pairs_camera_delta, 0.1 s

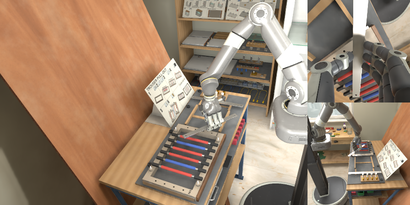R 323 123 1635, 14 83 54, 41 45 -80, 20, tips 0 -24 175, 30 19 178, 0 19 177, -30 19 177. Base. Camera 2060, -12 -81 -58

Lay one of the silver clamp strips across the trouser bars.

position x=-14 y=+38 z=-53 rotation rx=-1.9 ry=-9.2 rz=-6.6 grip=-15 thumb thumb_x=+0 thumb_y=+22 thumb_z=-9 index index_x=+0 index_y=-13 index_z=-5 middle middle_x=+0 middle_y=-11 middle_z=-4 ring ring_x=+0 ring_y=-13 ring_z=-5 | base forward=+0 left=+0 turn_left=+0.0
